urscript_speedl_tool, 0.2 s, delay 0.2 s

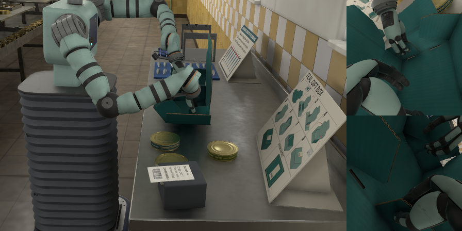R 101 568 1382, 25 97 0, 3 0 100, 0, tips 11 34 103, 17 44 105, 3 45 104. L 44 520 1542, 1 100 1, -56 0 83, 45, tips 13 -11 105, 18 -67 106, 4 -71 106. Base. Camera 610, 1 39 92, 100 -3 0

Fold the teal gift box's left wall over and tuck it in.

speedl(in_tool([0.000, 0.000, 0.000, 0.00, 0.00, 0.00]), a=5) # right
rq_move(255) # right
set_thumb([0.006, -0.003, 0.004]) # right
set_index([0.000, 0.000, 0.000]) # right
set_middle([0.000, 0.000, 0.000]) # right
speedl(in_tool([0.035, 0.133, -0.011, -0.02, -0.03, -1.41]), a=5) # left
rq_move(135) # left
set_thumb([0.000, 0.015, 0.000]) # left
set_index([0.000, 0.000, 0.000]) # left
set_middle([0.000, 0.011, 0.000]) # left
set_base([0.000, 0.000, 0.00])
